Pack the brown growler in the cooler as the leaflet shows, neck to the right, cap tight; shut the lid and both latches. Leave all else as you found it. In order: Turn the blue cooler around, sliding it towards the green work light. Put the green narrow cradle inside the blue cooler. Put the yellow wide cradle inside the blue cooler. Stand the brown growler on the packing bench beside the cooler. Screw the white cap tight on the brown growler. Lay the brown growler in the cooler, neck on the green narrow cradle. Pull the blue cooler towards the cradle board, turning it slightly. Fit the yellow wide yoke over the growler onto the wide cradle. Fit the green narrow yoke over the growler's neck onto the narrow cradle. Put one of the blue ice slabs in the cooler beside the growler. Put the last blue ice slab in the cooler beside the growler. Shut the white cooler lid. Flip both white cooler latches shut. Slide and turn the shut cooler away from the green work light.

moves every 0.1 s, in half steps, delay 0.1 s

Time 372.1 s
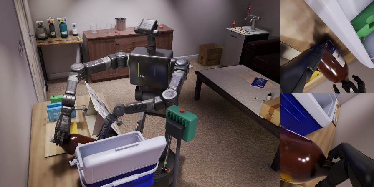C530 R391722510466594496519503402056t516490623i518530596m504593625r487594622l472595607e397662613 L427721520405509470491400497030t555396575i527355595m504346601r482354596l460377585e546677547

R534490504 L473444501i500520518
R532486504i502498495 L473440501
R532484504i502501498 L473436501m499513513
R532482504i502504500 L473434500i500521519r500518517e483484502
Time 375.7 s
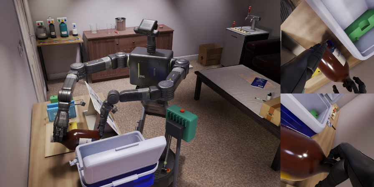C530 R392715509476597497521502402061t516490623i521538601m504593625r487594622l472595607e398661612 L428706519411532469469405490031t555396575i527354594m504345600r482353596l460377585e538661548

R549498504501494494500i498493491 L468450496496500516500i500527523m500513513
L468454496
Ri497494493 Li500528523m500514514
Ri498494493
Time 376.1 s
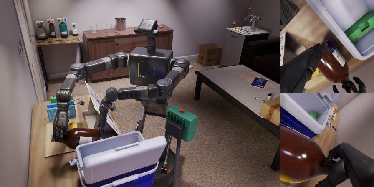C530 R392715509480598497522502402058t516490623i519534597m504593625r487594622l472595607e398661612 L428705519412535469466406489031t555396575i527354594m504345600r482353595l460377585e537660548

Ri500494493
Ri501494493 Lm499514514r500524520
R545500503i502496495 Li500528522m499515514r500524521
Ri502499498 Lr500525521
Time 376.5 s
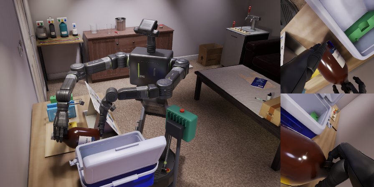C530 R392715509480598497522502403056t516490623i518528593m504593625r487594622l472595607e398661612 L428705519412535469466406489030t555396575i527355595m505346601r483353595l460377585e537660548

Ri502502500 Lm499515514r500526521
Ri502505502 Lr500526521
Ri502506501 Lm499515514r500527521
Ri502504500 Lr500527521
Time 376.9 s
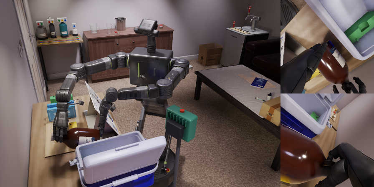C530 R392715509480598497522502403060t516490623i520537600m504593625r487594622l472595607e398662612 L428705519412536469466407489030t555396575i527355595m505346602r483355597l460377585e537660548

Ri501499496 Li499528522m499515514
Ri500493491
Ri499493492 Lr500526520
hold
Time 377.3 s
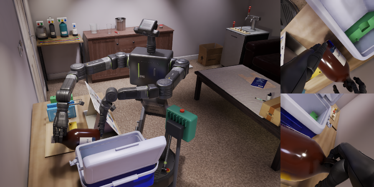C530 R392715509480598497521502402061t516490623i521539601m504593625r487594622l472595607e398661612 L428705519412536469466407489030t555396575i527355595m504347602r482355597l460377585e537660548

hold
R549492504502496500500 L468454496r501526521
R549484504502498500500 L470446497i500528522
R549470504500500500500 L472432495492500523500
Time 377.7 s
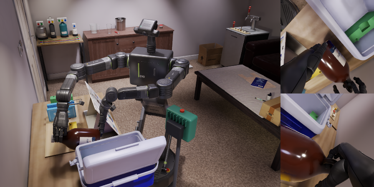C530 R392714509480598498520503402061t516490623i520538600m504593625r487594622l472595607e398661612 L428704519412536469466407489030t555396575i527355595m504347602r482355597l460377585e537660548

R550458504498500501500e501476496 L472418495492502523500m500515514
R549440504498502501500 L475402494
R550430504500502500500 L475392494490502522500
R551422502500502500500 L475388494490502522500
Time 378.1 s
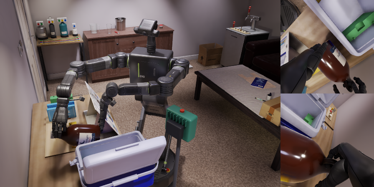C530 R393704509480598498516501401061t516490623i520539600m504593625r487594622l472595607e398656612 L429693519411536470465407490030t555396575i527355595m504347602r482355597l460377585e538654548

R551418500500502500500 L474384496490504522500
R551418500500504500500 L475384494r501526520
R551422500500504500500 L475386494493504521500
R556426498500504500500e514462485 L480392491491504520500e488452516
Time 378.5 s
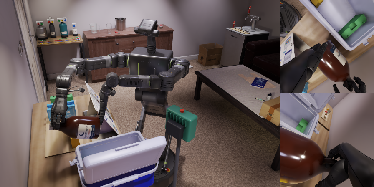C530 R394689509481598499510501401061t516490623i520539601m504593625r487594622l472595607e399650611 L430678518411537472464407492030t555396575i527355595m504347602r482355598l460377585e538646548

R564430493498502500500 L487398486490504522500i501528522e498454510
R502518507500496502500e500514498 L503506505500500500500m500514514e489514501
Re493532502
Ri499495494 L481530512500498506500m500512510r501523515
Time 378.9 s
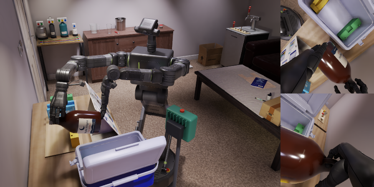C530 R395691509483599501510502401061t516490623i520539601m504593625r487593622l472595607e399650611 L432676518412540474460409492014t555396575i528378614m504357613r483377615l460377585e537644549

Ri499494492 Li499509506m500504504r501500500
R488458499493504502500 L504496501i499484489m500489490r499480485
Rl500498501 Li499480486m500486487r499477482
Ri498489487l500499500 Li499484487m500491490r499484486
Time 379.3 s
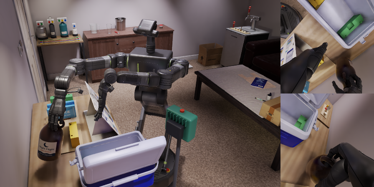C530 R391692509481598501509502400062t516490623i520541605m504593625r488593622l472595607e399650612 L429676518411538473463408492022t556396575i527368608m504351607r483362604l460377585e537645549

Rt499501500i498492490 Li500491492m500497496
Ri498492490l500501500 Li500493493m500499498
Ri498490488
Lm500499499
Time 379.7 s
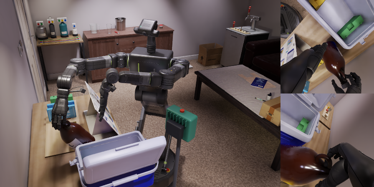C530 R396692509481598500511503401062t515491623i521543608m504593625r488593622l473594608e399650611 L431675518411537473464407492029t555396575i527357597m504347603r482355597l460377585e538645549

Ri497491490
hold
Ri497491490
Ri496488487l500498501
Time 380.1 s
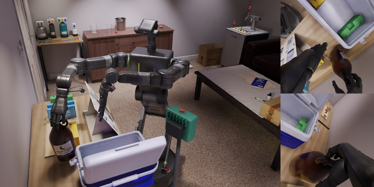C530 R391693509481598501509503400064t515491623i522546612m504593625r488593622l472595607e399651611 L429677518411538473463407492030t555396575i527356597m504347602r482355597l460377585e537645549

Ri496489489
Ri496490490l499500500
Ri496490491l500501500
Ri495489489
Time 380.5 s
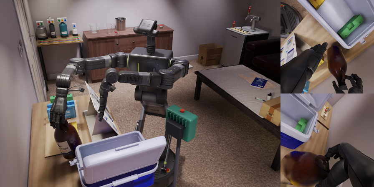C530 R395686509481598498510499400060t516490623i518537603m504593625r488593622l472594607e399649611 L432675518411537473464407493030t555396575i527356597m504347602r482355597l460377585e539645549

Ri499498498
hold
Rt500501501i500500501
hold
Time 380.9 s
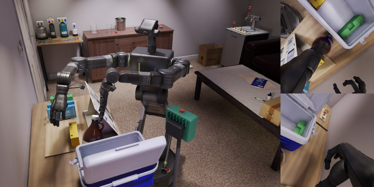C530 R394688509482598499510501400059t515490624i518537603m504593625r488593622l472595607e400649611 L431676517411538473463407493030t555396575i527356597m509345600r482354597l460377585e537645549

Lm496502502
Lm498500500
hold
hold
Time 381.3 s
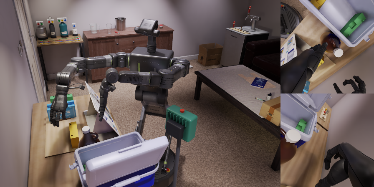C530 R394688509481598499510501400058t515491624i518537604m504593625r488593622l472595607e399649611 L431676518411537473464407493030t555396575i527356597m504346602r482355597l460377585e537645549

hold
Lm501500500
hold
hold
